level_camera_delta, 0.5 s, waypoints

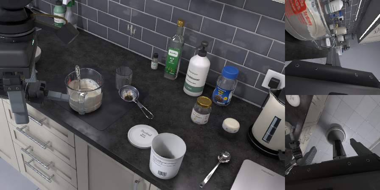R -179 339 417, 0 100 0, 18 0 -98, 110. L -209 657 808, 99 16 5, 17 -88 -44, 0. Camera 1679, 6 61 79, 100 -10 0

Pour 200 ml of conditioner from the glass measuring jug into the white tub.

R500500500 L500525509503500491500
